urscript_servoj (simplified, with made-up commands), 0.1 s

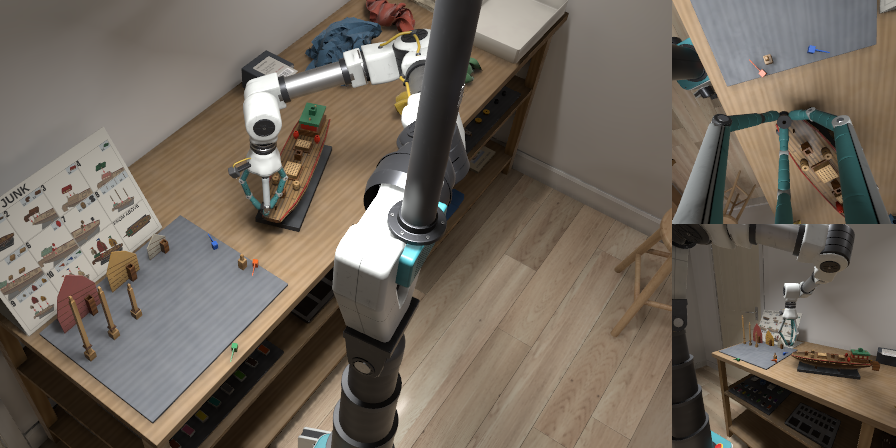R joints 64 67 -84 102 -105 74 -89, 438 -314 137, 0 0 -100, 59 -80 0, 17, tips 0 -15 199, 13 8 199, -12 7 199. Torso joints 522. Base. Camera -232 734 1524, 27 -59 -76, -89 -46 5
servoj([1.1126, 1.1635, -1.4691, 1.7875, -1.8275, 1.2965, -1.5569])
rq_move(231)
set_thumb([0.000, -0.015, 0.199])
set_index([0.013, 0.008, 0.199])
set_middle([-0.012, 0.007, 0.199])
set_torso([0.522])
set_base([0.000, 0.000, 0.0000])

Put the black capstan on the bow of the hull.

servoj([1.0920, 1.2236, -1.4645, 1.7256, -1.7987, 1.2621, -1.6944])
rq_move(252)
set_thumb([0.000, -0.011, 0.198])
set_index([0.006, 0.004, 0.197])
set_middle([-0.006, 0.004, 0.197])
set_base([0.000, 0.000, -0.0001])
